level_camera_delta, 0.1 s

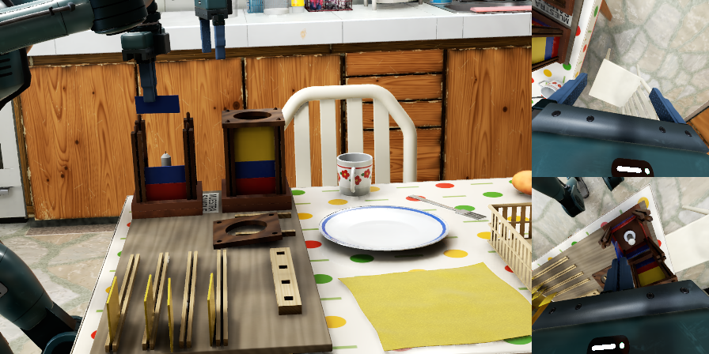R -227 290 1528, 4 100 -1, 22 0 97, 1. L -125 253 1836, 1 100 0, -31 0 95, 110. Base. Camera 532, -1 29 96, 100 3 0

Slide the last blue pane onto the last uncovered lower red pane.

R501500550501476499499 L500500500 B500500500
